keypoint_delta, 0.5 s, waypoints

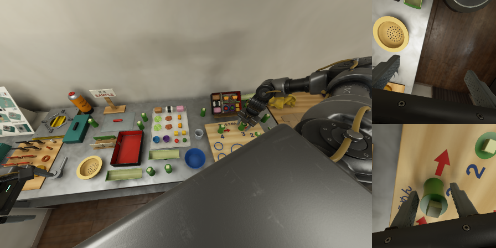R 362 659 441, 0 100 0, 63 0 -78, 54. L -474 458 42, 0 100 0, 15 0 -99, 110. Base. Camera 710, 0 82 57, 100 0 0

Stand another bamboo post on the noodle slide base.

R495465499502500502499501499 L500500500 B500500500
